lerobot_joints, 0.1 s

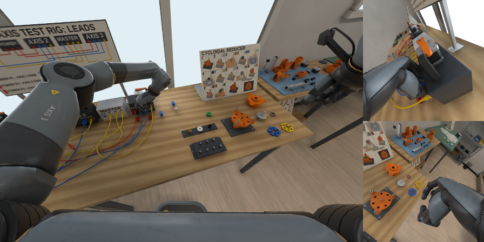R joints 95 121 -80 118 -91 90 -97, 415 -401 285, 0 25 -97, 41 -88 -23, 6, tips 17 30 107, 25 62 109, 6 44 75, -13 40 66. L joints 90 34 -106 53 -94 98 -36, 619 214 52, 6 9 -99, 32 -94 -6, 9, tips 13 -32 123, 25 -58 124, 6 -58 124, -14 -43 56. Torso joints 647. Base. Camera 120 -1 556, 63 1 -78, 1 -100 0
{"right_j1.pos": 94.7, "right_j2.pos": 121.4, "right_j3.pos": -80.4, "right_j4.pos": 117.9, "right_j5.pos": -90.5, "right_j6.pos": 90.2, "right_j7.pos": -96.9, "right_grip.pos": 6, "right_thumb_x.pos": 17.4, "right_thumb_y.pos": 30.2, "right_thumb_z.pos": 107.4, "right_index_x.pos": 25.3, "right_index_y.pos": 61.6, "right_index_z.pos": 109.0, "right_middle_x.pos": 5.6, "right_middle_y.pos": 43.9, "right_middle_z.pos": 74.7, "right_ring_x.pos": -13.1, "right_ring_y.pos": 40.1, "right_ring_z.pos": 66.4, "left_j1.pos": 89.6, "left_j2.pos": 34.1, "left_j3.pos": -105.5, "left_j4.pos": 52.7, "left_j5.pos": -94.0, "left_j6.pos": 97.9, "left_j7.pos": -35.7, "left_grip.pos": 10, "left_thumb_x.pos": 12.9, "left_thumb_y.pos": -32.2, "left_thumb_z.pos": 122.9, "left_index_x.pos": 24.5, "left_index_y.pos": -58.3, "left_index_z.pos": 124.4, "left_middle_x.pos": 5.6, "left_middle_y.pos": -58.0, "left_middle_z.pos": 123.9, "left_ring_x.pos": -13.6, "left_ring_y.pos": -43.2, "left_ring_z.pos": 56.0, "t1.pos": 647.2, "forward.pos": 0.0, "left.pos": 0.0, "turn_left.pos": 0.0}

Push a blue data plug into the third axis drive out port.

{"right_j1.pos": 94.5, "right_j2.pos": 120.3, "right_j3.pos": -80.5, "right_j4.pos": 117.2, "right_j5.pos": -90.8, "right_j6.pos": 90.3, "right_j7.pos": -96.6, "right_grip.pos": 6, "right_thumb_x.pos": 17.7, "right_thumb_y.pos": 29.7, "right_thumb_z.pos": 107.5, "right_index_x.pos": 25.4, "right_index_y.pos": 61.5, "right_index_z.pos": 109.0, "right_middle_x.pos": 5.6, "right_middle_y.pos": 43.9, "right_middle_z.pos": 74.0, "right_ring_x.pos": -13.2, "right_ring_y.pos": 40.2, "right_ring_z.pos": 66.3, "left_j1.pos": 89.1, "left_j2.pos": 32.6, "left_j3.pos": -105.6, "left_j4.pos": 48.9, "left_j5.pos": -94.7, "left_j6.pos": 96.8, "left_j7.pos": -37.7, "left_grip.pos": 0, "left_thumb_x.pos": 21.8, "left_thumb_y.pos": -69.0, "left_thumb_z.pos": 105.2, "left_index_x.pos": 22.5, "left_index_y.pos": -40.1, "left_index_z.pos": 116.4, "left_middle_x.pos": 5.6, "left_middle_y.pos": -41.4, "left_middle_z.pos": 115.4, "left_ring_x.pos": -13.4, "left_ring_y.pos": -43.3, "left_ring_z.pos": 56.0, "t1.pos": 647.1, "forward.pos": 0.1, "left.pos": 0.0, "turn_left.pos": 0.0}
